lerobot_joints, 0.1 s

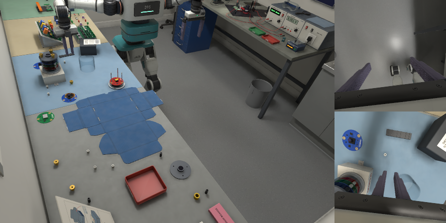R joints 88 117 -77 109 -85 100 -12, 217 -582 107, 0 0 -100, -9 100 0, 24. L joints 122 29 -103 81 -63 98 -129, 490 155 234, 0 0 -100, 0 -100 0, 128. Torso joints 296. Base. Camera 1681 -834 948, -59 44 -68, 51 85 11
{"right_j1.pos": 88.0, "right_j2.pos": 117.1, "right_j3.pos": -76.7, "right_j4.pos": 109.3, "right_j5.pos": -85.0, "right_j6.pos": 100.4, "right_j7.pos": -12.3, "right_grip.pos": 19, "left_j1.pos": 122.0, "left_j2.pos": 29.0, "left_j3.pos": -102.8, "left_j4.pos": 81.4, "left_j5.pos": -63.0, "left_j6.pos": 97.5, "left_j7.pos": -128.9, "left_grip.pos": 100, "t1.pos": 295.6, "forward.pos": 0.0, "left.pos": 0.0, "turn_left.pos": 0.0}

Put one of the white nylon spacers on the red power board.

{"right_j1.pos": 87.5, "right_j2.pos": 123.0, "right_j3.pos": -81.4, "right_j4.pos": 108.2, "right_j5.pos": -86.6, "right_j6.pos": 95.8, "right_j7.pos": -19.5, "right_grip.pos": 19, "left_j1.pos": 122.0, "left_j2.pos": 29.0, "left_j3.pos": -102.8, "left_j4.pos": 81.3, "left_j5.pos": -63.0, "left_j6.pos": 97.5, "left_j7.pos": -129.0, "left_grip.pos": 100, "t1.pos": 295.5, "forward.pos": 0.0, "left.pos": 0.0, "turn_left.pos": 0.0}
